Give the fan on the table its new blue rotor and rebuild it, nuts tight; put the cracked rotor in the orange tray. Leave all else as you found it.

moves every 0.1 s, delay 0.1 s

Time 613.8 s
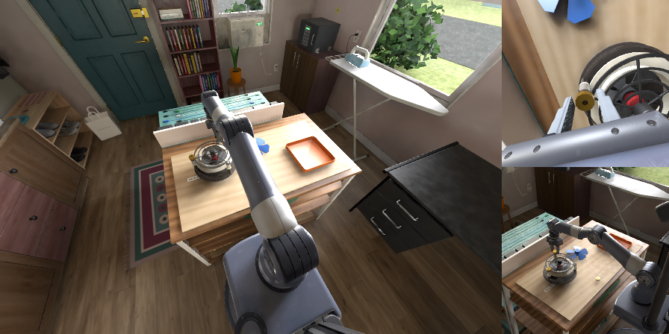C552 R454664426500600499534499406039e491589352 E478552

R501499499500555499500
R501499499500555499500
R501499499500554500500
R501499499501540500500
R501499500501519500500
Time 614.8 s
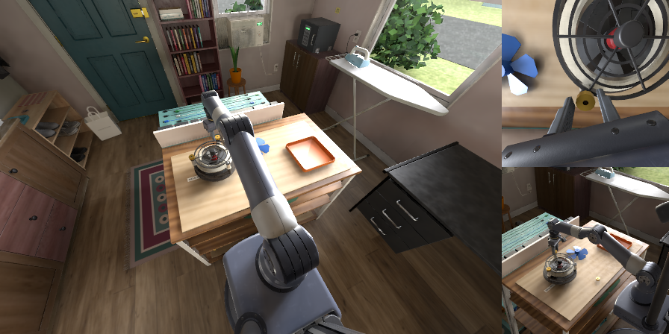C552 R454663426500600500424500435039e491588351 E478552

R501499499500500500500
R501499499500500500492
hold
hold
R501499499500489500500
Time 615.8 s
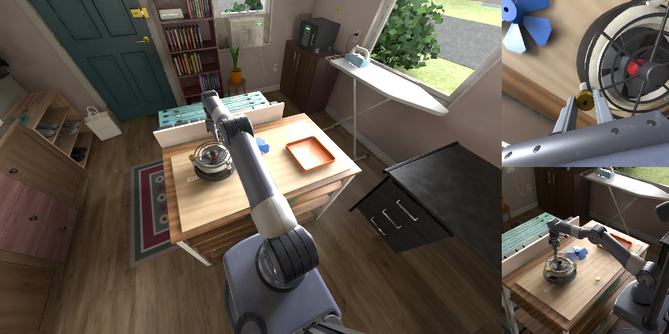C552 R454663426500600500486500401028e491589351 E478552

R501499499500444501500
R501499498500445501500
R501499498500446501500
R501499498499444501500
R501499498499445501500
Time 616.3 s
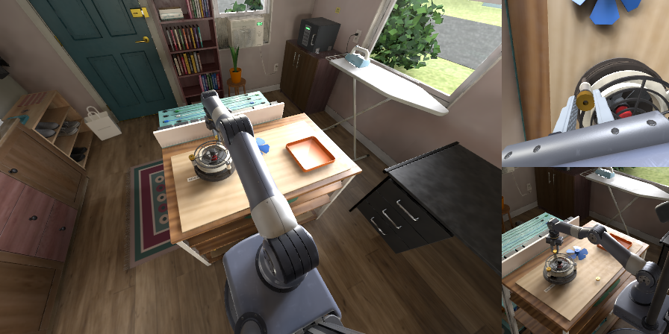C552 R454663426500600500578500438028e491589351 E478552

R501499497499445501500
R501499497499445501500
R502499497499445501500
R502499497499445501500
R502499497499445501500
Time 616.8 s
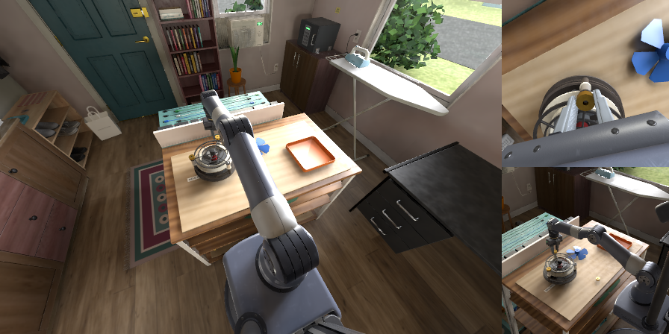C552 R454663426501600500593499536028e490589351 E478552

R502499497499445501500
R503499497499445501500
R503499498499444501500
R503499498499444501500
R503499498499445500500
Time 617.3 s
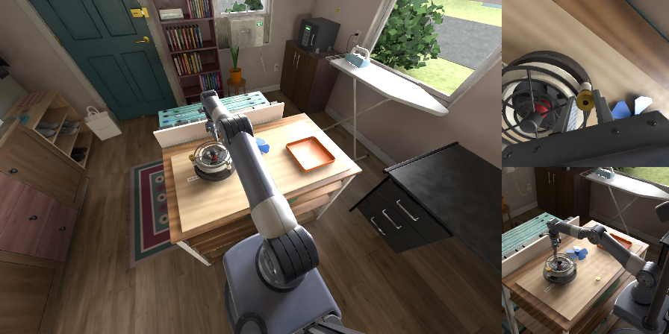C552 R454663426500600500516500599028e491589351 E478552

R503499498499446500500
R503499498499445500500
R503499499499444500500
R503499499499445500500
R503499499500445500500
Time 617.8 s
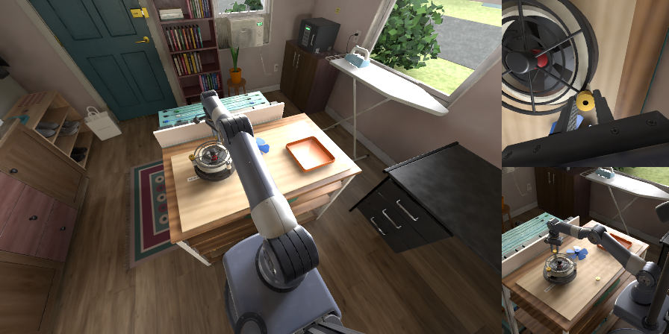C552 R454663426500600500430500572028e490589351 E478552

R503499499500446501500
R502499500500446501500
R502499500500459501500
R502499500500481501500
hold
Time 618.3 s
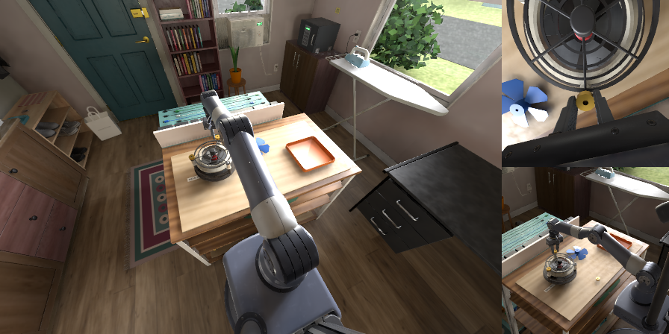C552 R454663426500600500402500483028e490588351 E478552

hold
R502499500500500500511
hold
hold
hold
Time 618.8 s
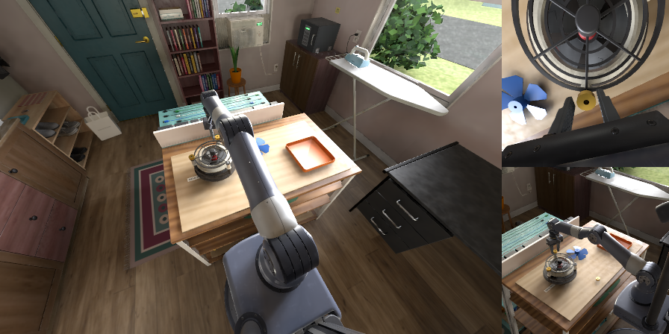C552 R454663426501600500402501481039e490589351 E478552

R500499499500504501500
R500499499500522500500
R501499499500542500500
R501499499500551500500
R501499499500554500500
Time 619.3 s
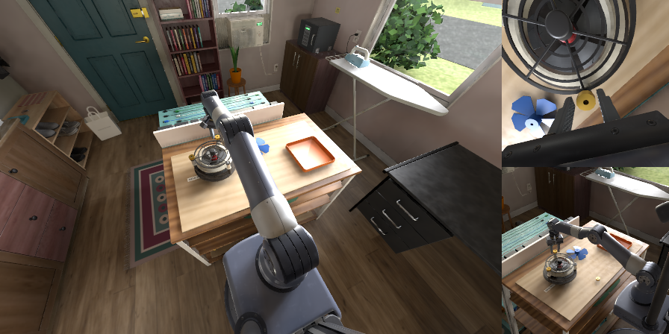C552 R454663426500600500403500524039e491589351 E478552

R501499499500554499500
R501499499500556499500
R501499499500554500500
R501499499500555500500
R501499499500555499500
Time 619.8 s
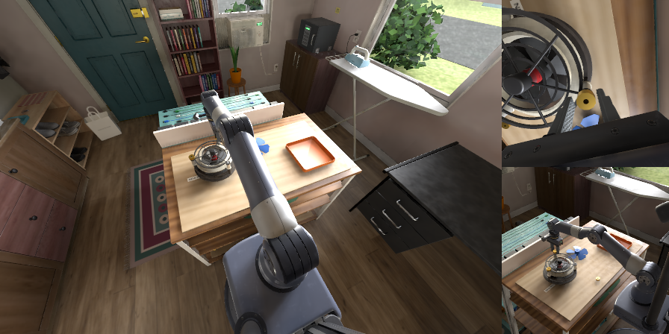C552 R454663426500600500460500592039e491588351 E478552

R501500499500555499500
R501500499500554500500
R501499500500555500500
R501499500500556500500
R501499499500556500500
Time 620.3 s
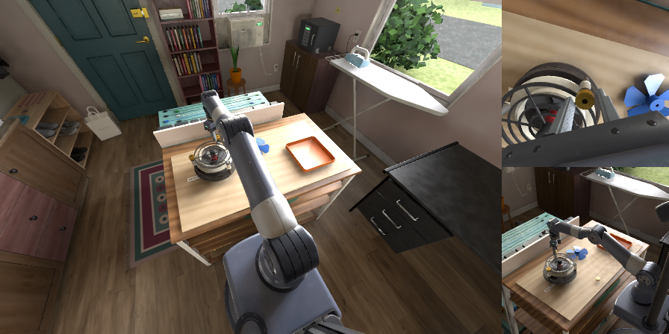C552 R454663426500600499566500575039e491589352 E478552

R501499499500556499500
R501499499500554499500
R500499499500554500500
R500499499500555500500
R501499499500555500500
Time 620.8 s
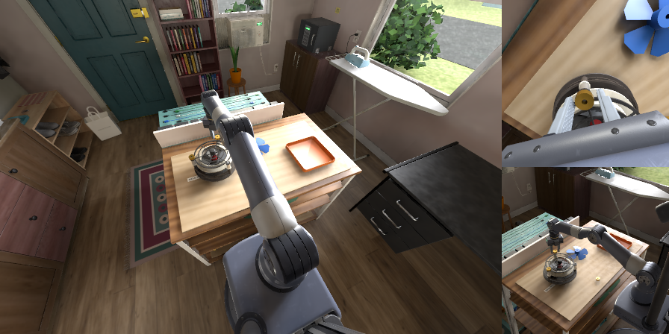C552 R454663426500600499598500480039e491589352 E478552

R501499499500554500500
R501499500500555499500
R501499500500555499500
R501499499500555500500
R501499499500555500500
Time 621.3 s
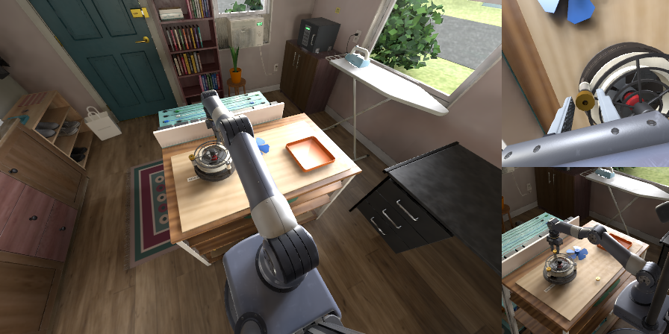C552 R454663426500600499533499406039e491589352 E478552

R501499499500555499500
R501499499500555499500
R501499499500554500500
R501499500500551500500
R501499500500531499500
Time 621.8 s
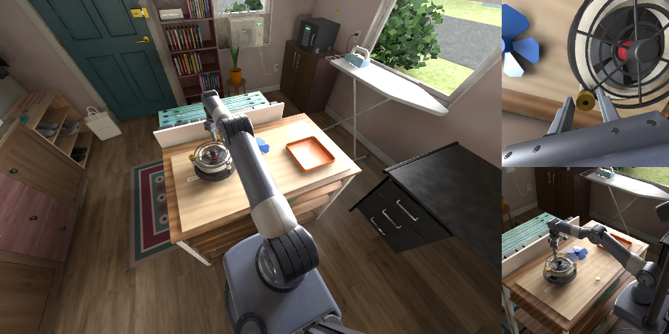C552 R454663426500600499438499422039e491588352 E478552

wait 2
R501499499500500500500
hold
R500500499500500501492
hold
R501499499501500500492
